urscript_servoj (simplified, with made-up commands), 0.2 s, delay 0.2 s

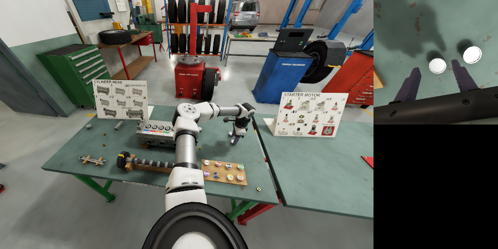R joints -15 94 107 77 83 75 30, 802 -217 860, 1 1 -100, 100 1 1, 57. Torso joints 682. Base. Camera 251 12 1477, 71 10 -69, 14 -99 0
servoj([-0.2705, 1.6340, 1.8614, 1.3432, 1.4517, 1.3130, 0.5163])
rq_move(123)
set_torso([0.682])
set_base([0.000, 0.000, 0.0000])

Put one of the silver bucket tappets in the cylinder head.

servoj([-0.2528, 1.5951, 1.8760, 1.3132, 1.4708, 1.2752, 0.5219])
rq_move(142)
set_base([0.000, 0.000, -0.0001])
